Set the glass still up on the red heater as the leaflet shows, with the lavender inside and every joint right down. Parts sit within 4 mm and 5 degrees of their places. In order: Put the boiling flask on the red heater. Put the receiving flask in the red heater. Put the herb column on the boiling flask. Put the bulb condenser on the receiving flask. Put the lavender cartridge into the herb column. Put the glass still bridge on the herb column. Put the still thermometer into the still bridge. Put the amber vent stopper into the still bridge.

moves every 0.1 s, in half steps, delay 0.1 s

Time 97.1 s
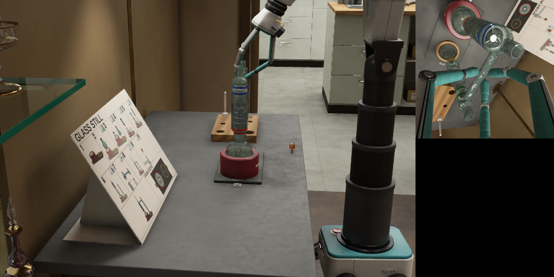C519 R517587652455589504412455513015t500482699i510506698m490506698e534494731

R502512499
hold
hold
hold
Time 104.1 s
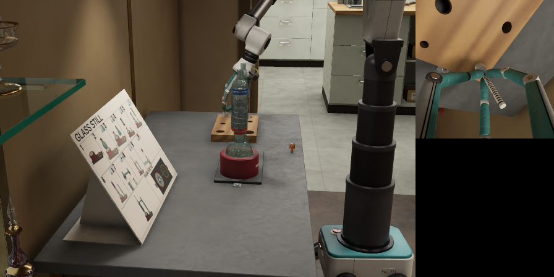C519 R510644765458591501409458502004t500491699i507504699m493503699e579520820

R501424486502496500500e517464513
R501410463500492498500
R503398439500490498500
R502390416501488496500
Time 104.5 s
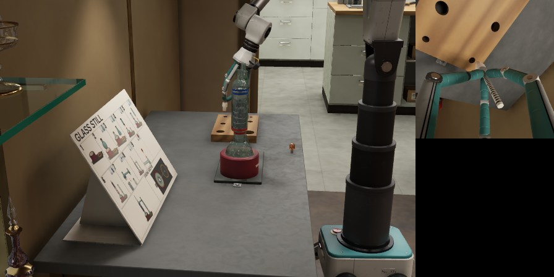C519 R510632763458591500409458500004t500491699i507504699m493503699e581515822

R502390400501486496500
R502394391501484496500
R502398385501484496500e449454465
R504402384501484496500e440452452
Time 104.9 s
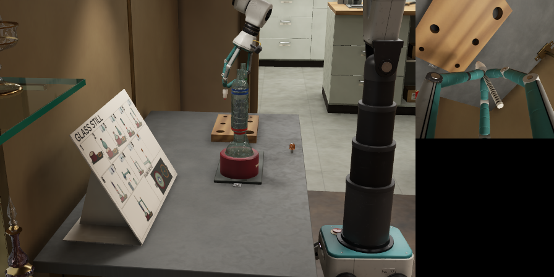C519 R510618750459591498409459494004t500491699i507504699m493503699e577509819

R503402381503484497500i490494496m510497496
R503406379503484497500
R503406379500486498500
R504408377500486498500
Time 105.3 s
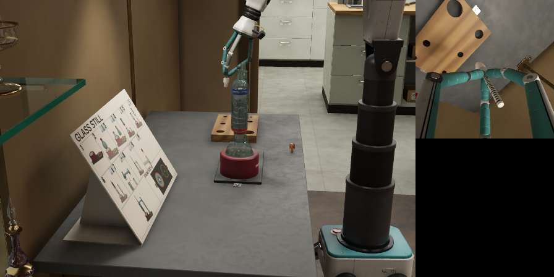C519 R510601729461592495409461485004t500491699i508504699m494504699e566501811

R504408375501486496500
R505410373501484496500e443450422
R505412373501484496500e447446415
R507416372500484498500
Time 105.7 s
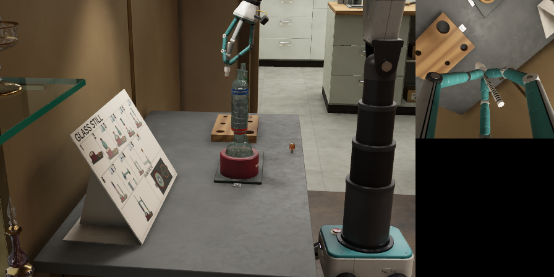C519 R510587710464593493410463478004t500491699i508504699m494504699e556493799

R508418370500484498500
R509422366499484498500i489496496m509495497
R509426366499484496500
R511430365499484496500
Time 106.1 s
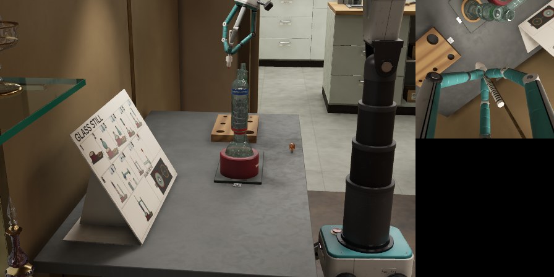C519 R511575690466593490412464470004t500491699i507504699m493504699e548485784

R514436361501484496500e465468390
R517444358500484498500
R517450356500484498500
R518458354500486498500
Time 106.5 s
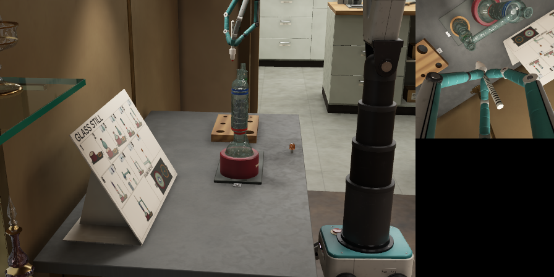C519 R513565669469594488414466462004t500491699i507504699m493504699e542480766

R520464354500486498500
R520476361500486498500
R519488373500486498500
R515506405
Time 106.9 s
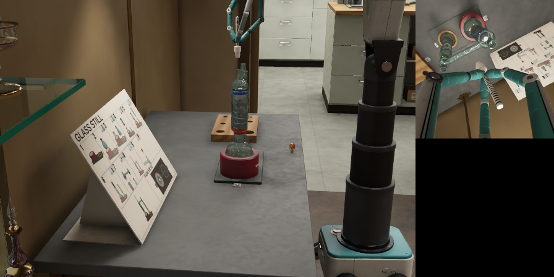C519 R515561649471595486416468457004t500491699i507504699m493504699e538479746

R509518438498492500500
R506520468
hold
hold
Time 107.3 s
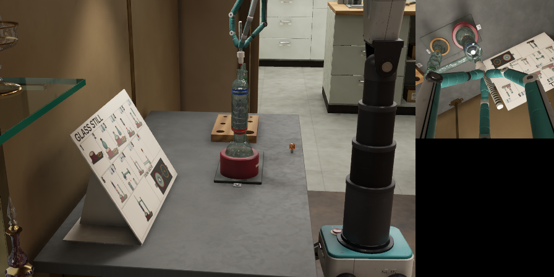C519 R517563636473595485418469452004t500491699i507504699m493504699e537481736

hold
hold
Ri490494496m510496496
hold
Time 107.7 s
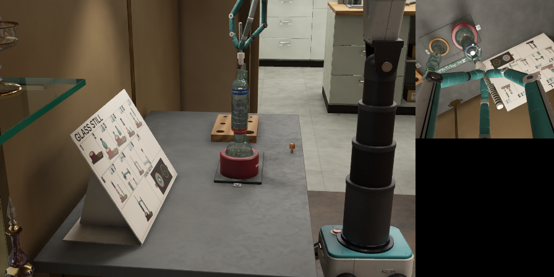C519 R517563636472595484418468452004t500491699i507504699m493504699e537481735

R504504499501500502500
R505508497502500507500
R505512497e504490491
R505512497502500507500e504490491
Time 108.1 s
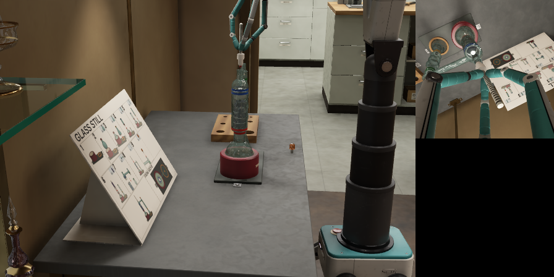C519 R517564636471594485419467452004t500491699i507504699m493504699e537481735

R503512497e501498494
R502514499
R502516499
R502516499
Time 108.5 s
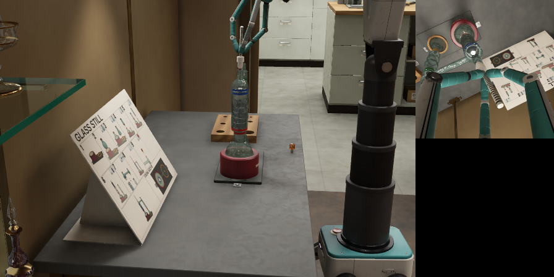C519 R517566636469594486419466452004t500491699i507504699m493504699e538480734

R505514497
R503514497
R503514497
R503514497
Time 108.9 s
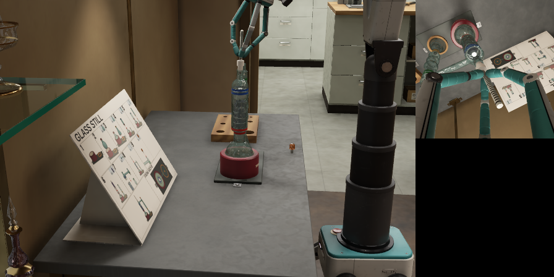C519 R517569636469594486419466452004t500491699i507504699m493504699e537481733

R502512499i489495495
R502512499
R502508499
hold
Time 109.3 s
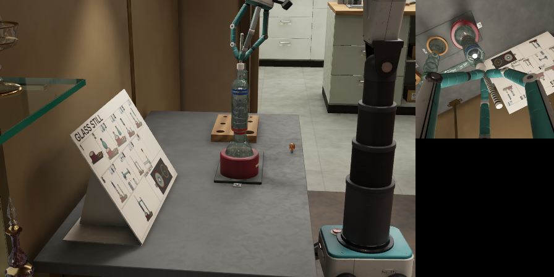C519 R517571636469594486419466452004t500491699i507504699m493504699e537482733

hold
hold
Rt500504499i492497497m508497497
Rt500501499i497499499m503499499
Rt500499500i501500500m499500500
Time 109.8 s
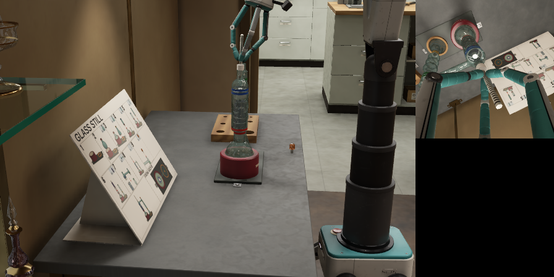C519 R517571636469594486419466452004t500491699i507504699m493504699e537483733

Rt500499500i501500500m499501500
Rt500498500i501501500m498501500
Rt500498500i502501500
hold
Rm498501500
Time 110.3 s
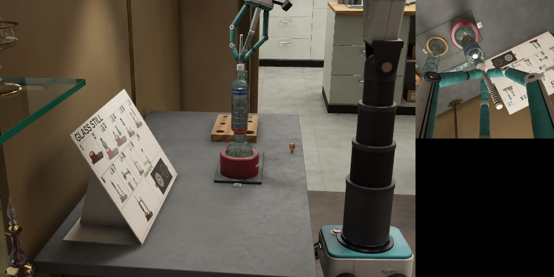C519 R517571636469594486419466452009t500489699i509505699m491505700e537483733

R502496499t500497500i503502500m496502500
R510478500t500494501i505503500m494503500
R517456504
R523440506
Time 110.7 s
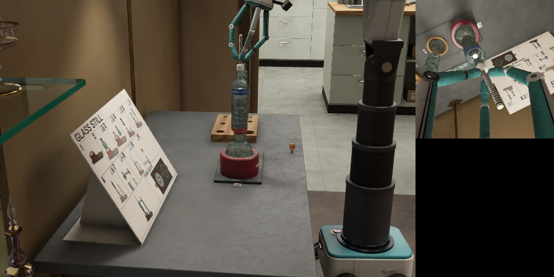C519 R517571636469594486419466452014t500486699i512507699m488507700e537483733

R527442509t500498500i502502500m498501500
R529474517500500500500t500493500i506504500m494504500
R533512525500498500500t500491500i508505500m492505500
R542552539498496500500
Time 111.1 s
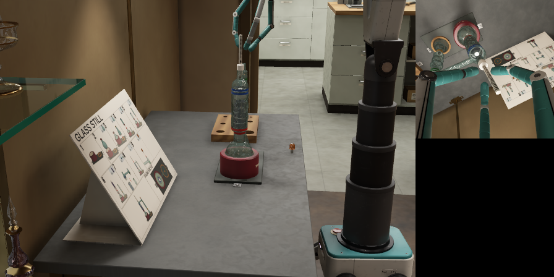C519 R520563638469594485419466452024t500481700i516509699m484509700e538478736

R553582550498494501500
R563600561498494501500
R570612567498492501500
R572616567e489540534
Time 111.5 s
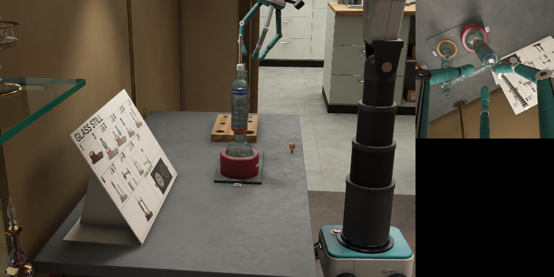C519 R528573645468593483421464450041t500473700i524514699m477514700e537481741

R570618567498492500500
R568618564498492500500
R568620564498492500500
R567622564498492500500
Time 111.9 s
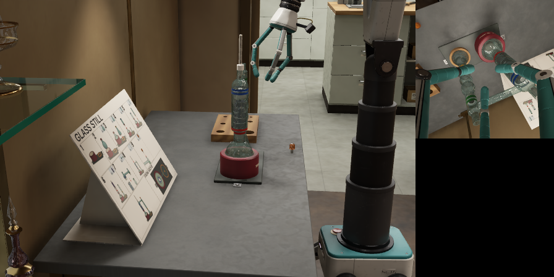C519 R537589655468593481423463448041t500473700i524514699m476514700e536488747

R567622564500494500500
R565622563500492500500
R565624562500492502500
R563624561498492501500
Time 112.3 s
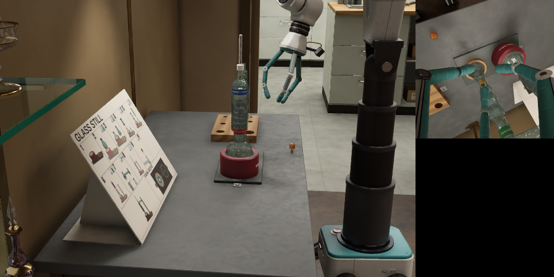C519 R548611666469593479425463445042t500473700i524514699m476514700e534500749

R563624561498492501500
R560620558498494501500
R556612555498494500500
R547592545
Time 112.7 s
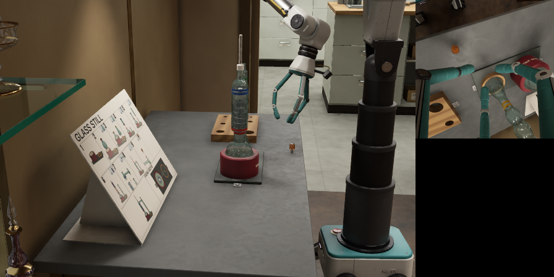C519 R556628674470592477428462443042t500473700i524514699m476514700e534516753

R537570534500496500500
R524542520
R514522510
hold
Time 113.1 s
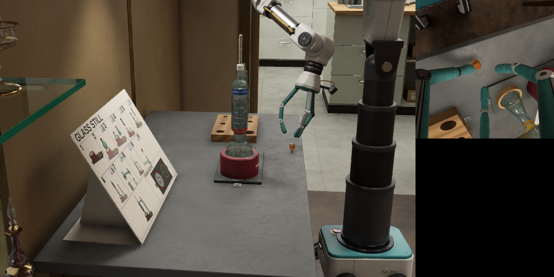C519 R564643682470592475429461441042t500473700i524514699m476514700e535528756

hold
hold
hold
R500510498
R499522498t500503500i498499500m503498500
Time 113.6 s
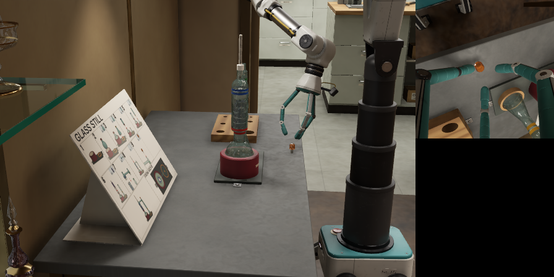C519 R564644682470592475429461441042t500473700i524514699m476514700e536529756

R499536498500498502500t500505500i496498500m505497500
R497542497
R499538498t500503499i497498499m503498499
R499532498t500501500i499499500m501500500e511532515
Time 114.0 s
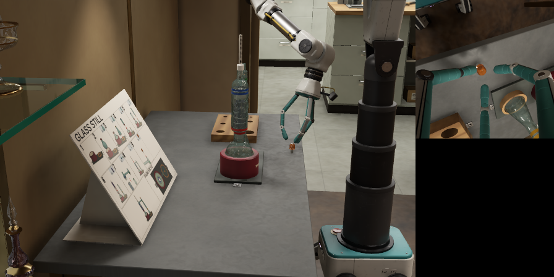C519 R564649682470592475430461440033t500478700i520512699m481511700e536532756

R500520498
Rm499501501
Rm499500500
Rt500503500i498499500m502498500
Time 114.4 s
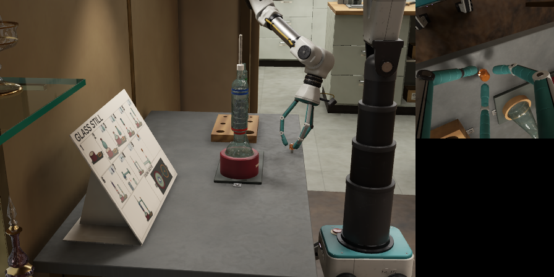C519 R563653682470592475430461440031t500478700i519511699m481511700e538536757

Rt500509500i493496500m508495500
Rt500511500i490494500m510494500
Rt500505500m505497500
Ri499500499m502499499
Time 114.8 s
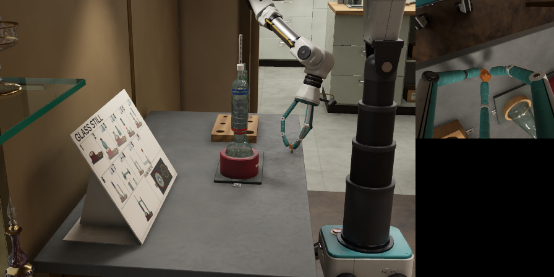C519 R563653682470592475430460440017t500486700i514508699m487507700e538536757

Rt500505498i495497498m508496497
Rt500508497i492496497m511495496
Ri491495497
Rt500506498m509495497
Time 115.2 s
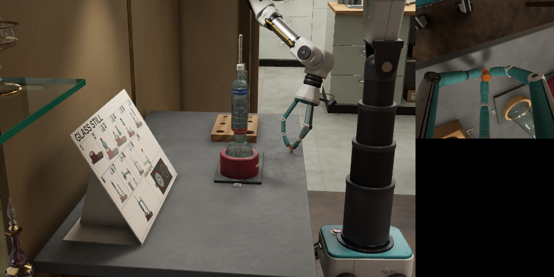C519 R563653682470592475430460440015t500488699i513508699m488507700e538536757

hold
hold
R500474498
R499448498500502498500
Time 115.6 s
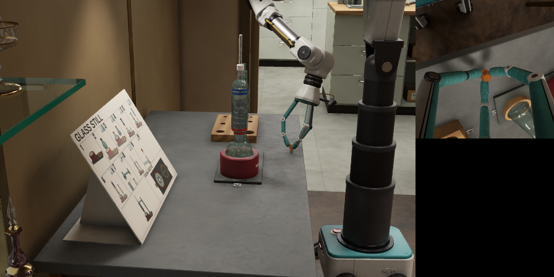C519 R563653682470592475430460440014t500488699i513507699m488507700e538536757

R489410495
R480384491500504498500
R470366488502506499500
R464356487502506499500
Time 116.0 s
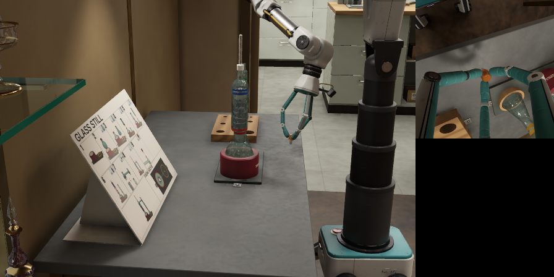C519 R562645682470592475429461441014t500488699i513507699m488507700e536528758

R460354486503506497500
R456352485501506496500
R455352483501506496500
R451352482500506498500
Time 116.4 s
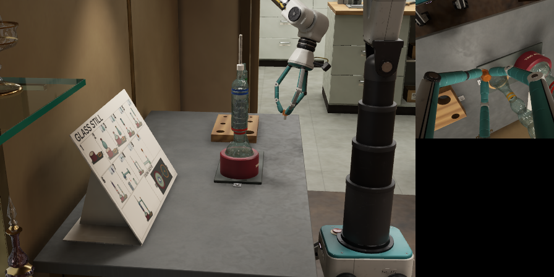C519 R555621680471593477427463443014t500488699i513507699m488507700e535507761

R449354481502506499500
R444356478502506499500e537384534
R438360476503506497500i490496496m510496496e539400534
R431366472501506496500e539416534
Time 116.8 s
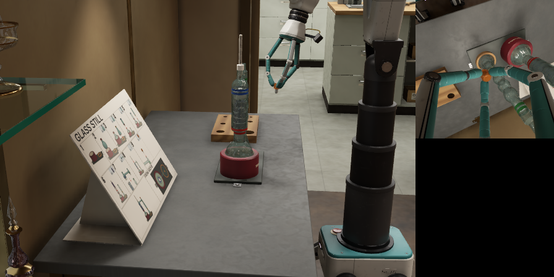C519 R547598678471593479425464445014t500488699i513507699m488507700e539488765

R418376467501506496500
R406390464500506498500
R402412461
R406438464500504498500
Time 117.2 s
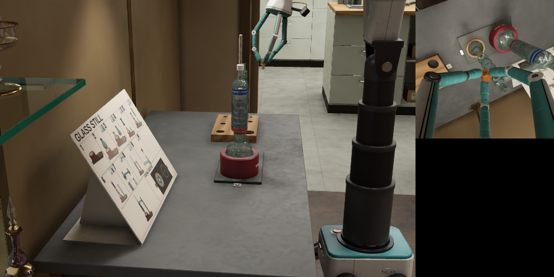C519 R535579674472594481422466447014t500488699i513508699m488507699e544476768

R429468472
R451492480
R476504488
R491504494500502502500
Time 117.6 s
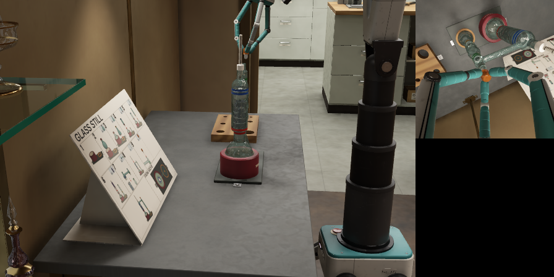C519 R522572669473594481421467449014t500488699i513508699m488507699e544476767

hold
hold
hold
hold
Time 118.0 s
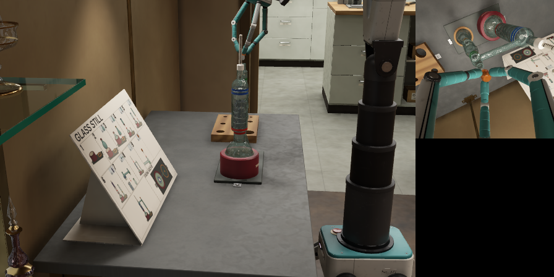C519 R521572669472594481421466449014t500488699i513508699m488507699e543477767

R503502497
R505506497500500498500
R507510498
R504512499499500498500
R504512499
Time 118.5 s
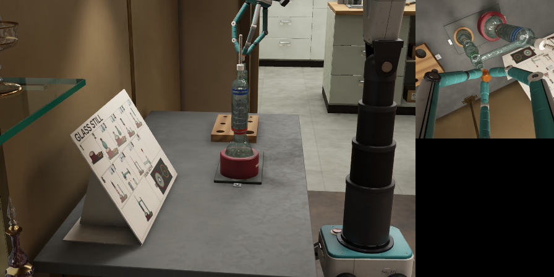C519 R521573669473594481420467449014t500488699i513508699m488507699e543477766

R502512499
R502512499t500505498i491496497m510497497
R503512497
R503512497
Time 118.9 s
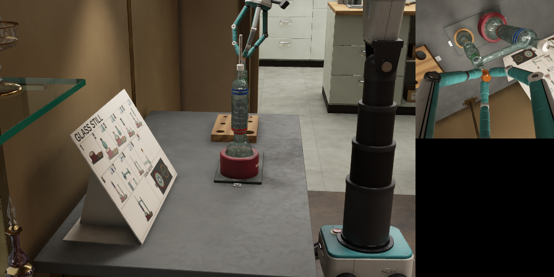C519 R521575669473594481420467450014t500488699i513508699m488507699e543479767

R503512497
R502512499
R502512499
hold
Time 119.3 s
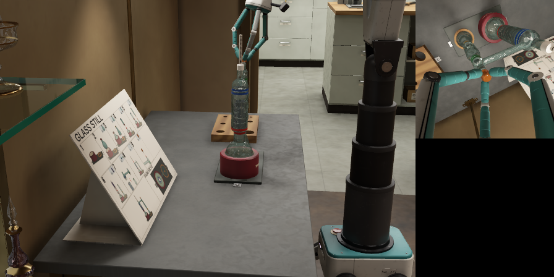C519 R521577669473594481420467450014t500489699i513508699m488507699e542480766

hold
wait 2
Rt500502500i495498499m505498499
Rt500499500i500500501m500500501
Ri501500500m499500500
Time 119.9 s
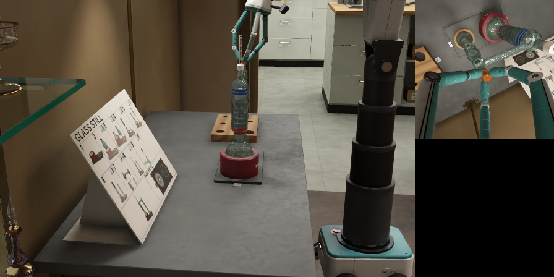C519 R521579669473594481420467450014t500488699i513508699m488507700e542480766

Rt500498499i501501499m499501499
Rt500498500i502501499m498501499
Rt500497500m498502500
Rt500497500
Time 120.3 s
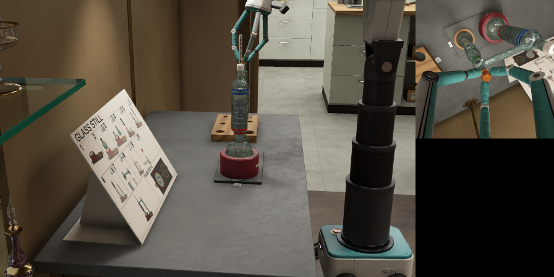C519 R521579669473594481420467450018t500486698i515509699m486508699e542480766

Rt500497500m499501500
R502488499t500493501i504502501m495502500e505490503
R504472499t500488501i509505501m490505500
R517452506t500485501i513507501m487507500
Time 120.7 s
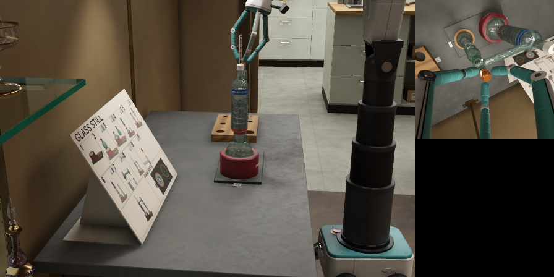C519 R521578669473594481420467450025t500482699i517510699m484510700e542480766

R538438520t500489500i510506500
R562432534
R581436549m498501500
R590444553
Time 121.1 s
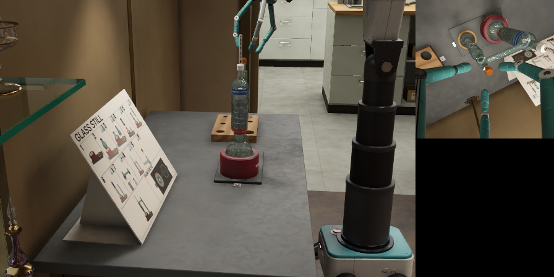C519 R527569672473594481420467450055t500466699i529517700m471517700e545475770

R591456556e547466561
R581466549
R565476539
R545484526
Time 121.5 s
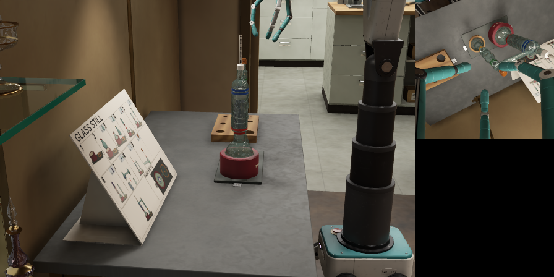C519 R540562681473594480420466450055t500466699i530517700m471517700e552469779

R526492513
hold
hold
hold
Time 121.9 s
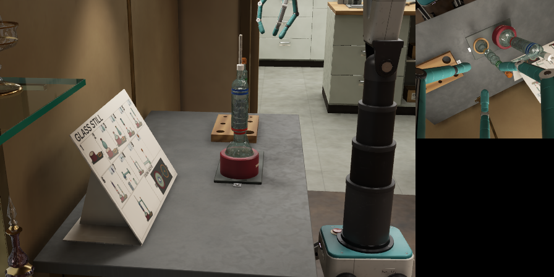C519 R544561684473594481420467450055t500466699i530517700m471517700e555468782

hold
hold
hold
hold
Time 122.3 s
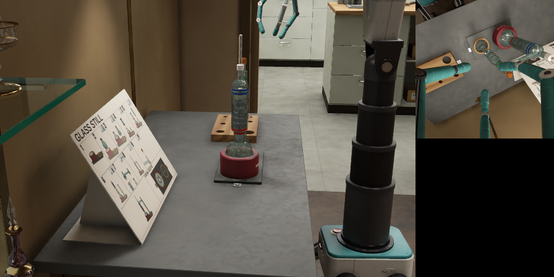C519 R544561684473594481420467450055t500466699i530517700m471517700e555467782

hold
hold
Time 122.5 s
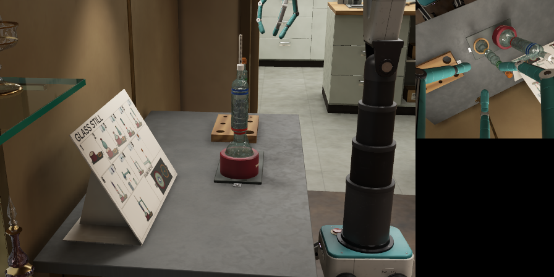C519 R544561684473594481420467450055t500466699i530517700m471517700e555467782

hold
hold
hold
R502498499
done
